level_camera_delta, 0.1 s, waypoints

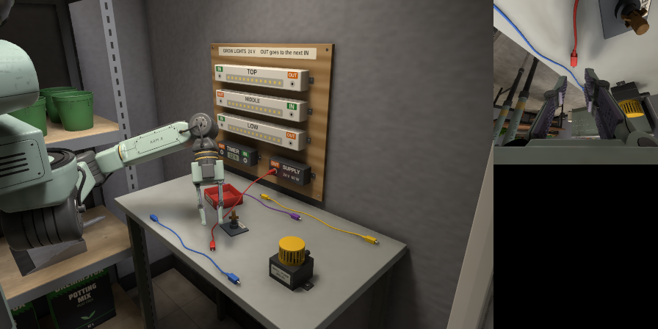R -99 442 782, 9 86 -51, 99 -2 15, 28. Base. Camera 1323, -1 35 94, 100 2 0

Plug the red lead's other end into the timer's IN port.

R499519498500504500500 B500500500
